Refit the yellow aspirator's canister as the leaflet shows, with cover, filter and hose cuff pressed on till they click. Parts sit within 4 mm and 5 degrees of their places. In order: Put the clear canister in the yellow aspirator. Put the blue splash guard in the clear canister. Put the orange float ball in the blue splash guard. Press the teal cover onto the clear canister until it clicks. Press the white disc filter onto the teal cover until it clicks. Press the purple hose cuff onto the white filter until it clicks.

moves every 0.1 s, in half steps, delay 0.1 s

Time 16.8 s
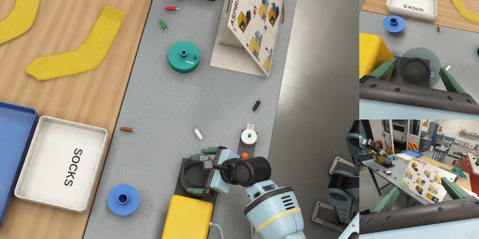C568 R642817508408530473463461584110e714874529 L512880363437575521532500595110e585835285

L514442492500496500460
L490448490500488500460
L460456487500478498460e471500523
L424466482498466498471e449510544
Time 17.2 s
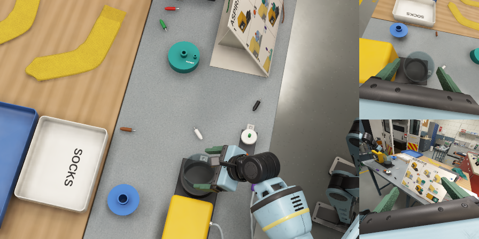C568 R642817508408530473463461584110e714874529 L514868361436575519528500596087e586832283

L398476482498456500500e436518560
L392498480500452500500
L396516479500452500500
L404540481500452502500
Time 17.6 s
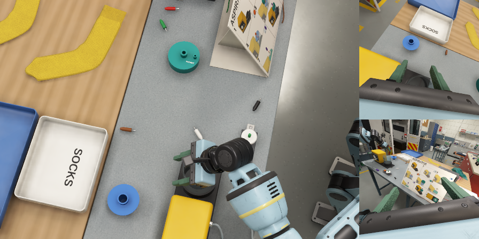C568 R642817508408530473463461584110e714874528 L494863357435576499498500600058e574835295

L410556482498452502500
L416564481498454500500
L424562484500458502500
L443548488500468502500
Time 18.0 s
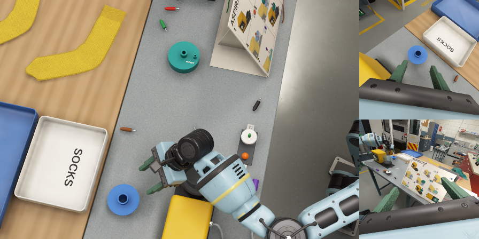C568 R642817508408530473463461584110e714874528 L476872353439576478467500594058e563841313

L467530492498482502500
L485512495498492502500
hold
hold
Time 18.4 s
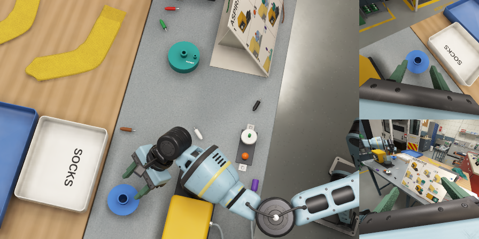C568 R642817508408530473463461584110e714874529 L466881351444576466449501586058e559843324

L500502500
hold
hold
hold
L496508497
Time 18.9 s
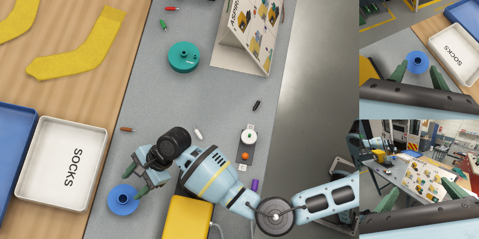C568 R642817508408530473463461584110e714874528 L466881350444575466448501586058e559844324

L491518494
L483532491502500500500
L478542486
L477548484
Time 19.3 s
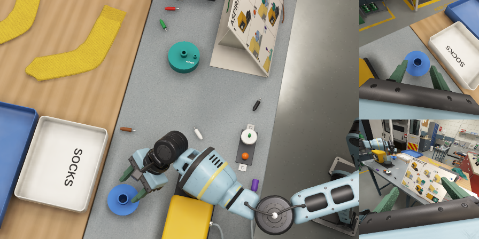C568 R642817508408530473463461584110e714874528 L463886349444576466448500586058e559845325

L477546484
L480536488
L485524491
L491514494
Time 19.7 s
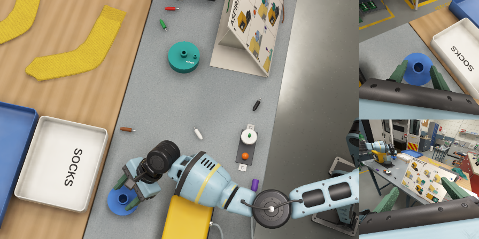C568 R642817508408530473463461584110e714874528 L458895346444576466448500586058e558848330

L495508495
hold
hold
L500500500500500500469
L500500500
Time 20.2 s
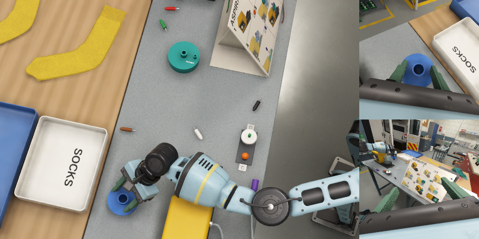C568 R642817508408530473463461584110e714874528 L458896345444576466448500586058e558848331

hold
hold
hold
hold
hold
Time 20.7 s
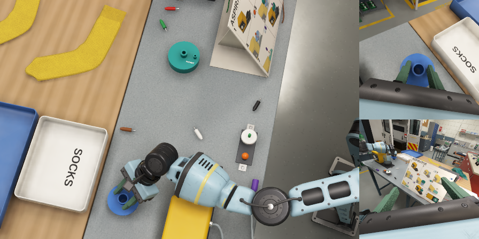C568 R642817508408530473463461584110e714874528 L458896345444576466448500586034e558848331

hold
hold
L500500500500500500495
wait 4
L500490500
L502478500
L514456502500504500500
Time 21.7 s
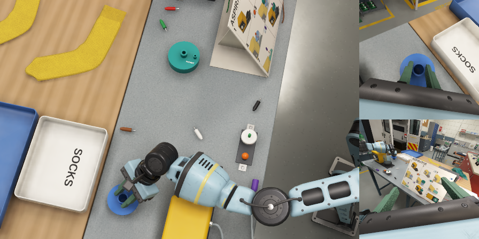C568 R642817508408530473463461584110e714874528 L458896345444576466448500586031e558848331

L528436505500510500500
L547420509500516500500
L565410514500522500500e525466417
L574408515500524500500
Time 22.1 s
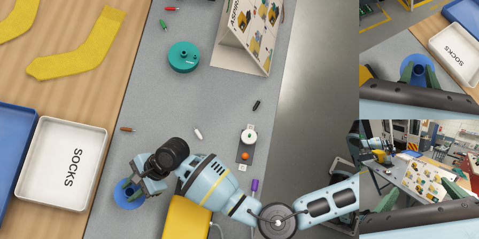C568 R642817508408530473463461584110e714874528 L465880347441575472456500590031e560844321

L578408516500524500500
L582412519500526500500
L588424520500526498500
L600452522500526498500
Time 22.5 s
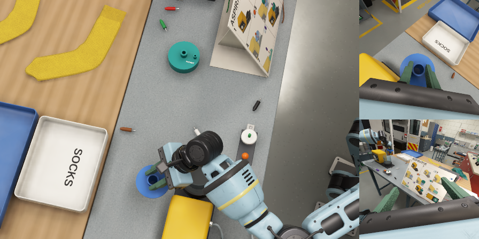C568 R642817508408530473463461584110e714874529 L483861351436575483474499597031e567837305

L608478523500526498500
L615500525500526498500
L619510526500526498500
L617512525498526500500
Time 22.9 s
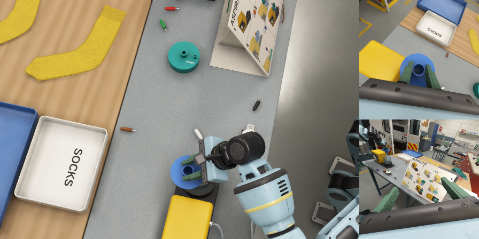C568 R642817508408530473463461584110e714874529 L506856356434575496494499600031e576834293

L608510523500522498500
L580510517500516498500
L549508511500510498500
L523504506500506498500
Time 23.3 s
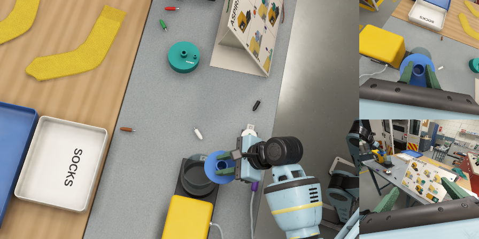C568 R642817508408530473463461584110e714874529 L526858360434575505508500600031e584831285

hold
hold
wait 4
L490500500
L477500502
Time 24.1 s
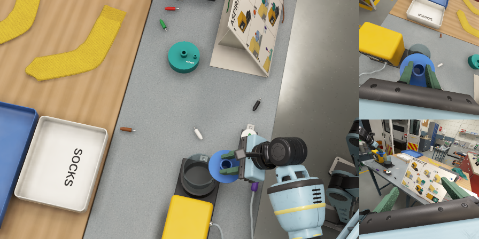C568 R642817508408530473463461584110e714874529 L528859361435575507510500600031e585830284

L462502505
L450504507e481504515
L442506506
L444510506
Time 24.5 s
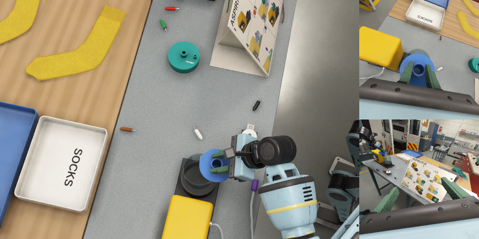C568 R642817508408530473463461584110e714874529 L520859362435576507510500600031e582832287

L459522505
L475530502
L490536500
L498538500
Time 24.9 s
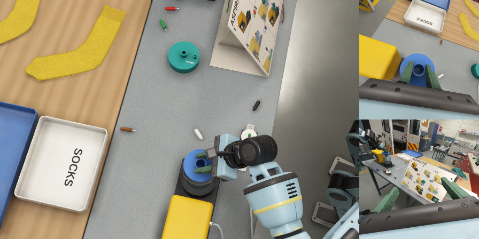C568 R642817508408530473463461584110e714874529 L511863362435576506510500600031e579834290

L500532500
L502526500
L502516500
L500508500
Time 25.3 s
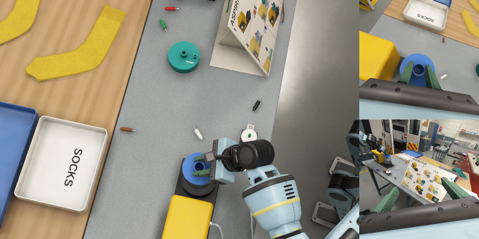C568 R642817508408530473463461584110e714874529 L511871363435575507510500600031e580836290

L500504500
hold
hold
L500500500500500500519
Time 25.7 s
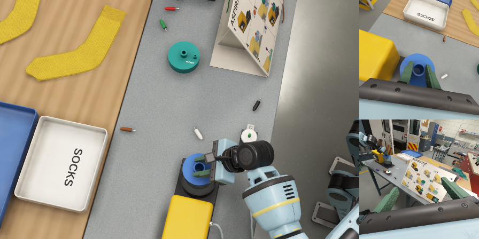C568 R642817508408530473463461584110e714874529 L511872363435575507510500600031e580836289

hold
hold
hold
hold
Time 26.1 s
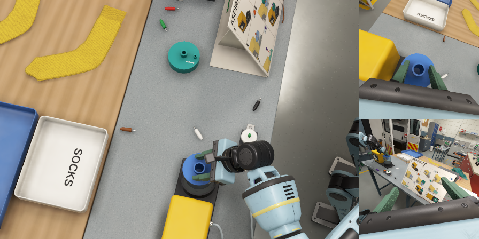C568 R642817508408530473463461584110e714874529 L511872363435575507510500600050e580836289

hold
L504490499
L513480498
L524470500500504502500
L536462502500508502486
L553464508502520502500
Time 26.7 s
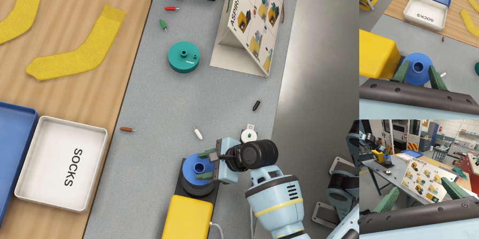C568 R642817508408530473463461584110e714874529 L514868363434575507511500599050e581835288

L567478514502532500500
L576496518502544502500
L579514522504552503500
L571538521504554503500
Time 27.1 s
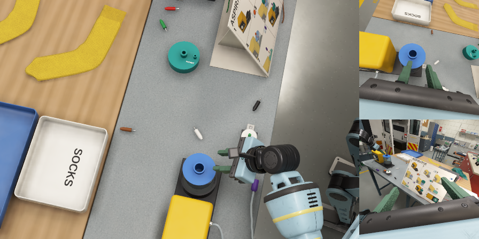C568 R642817508408530473463461584110e714874529 L527863365436574523533500594036e590829281

L560560519504552503500
L554572518504552503500
L550574515504552503500
L548572513503550505500
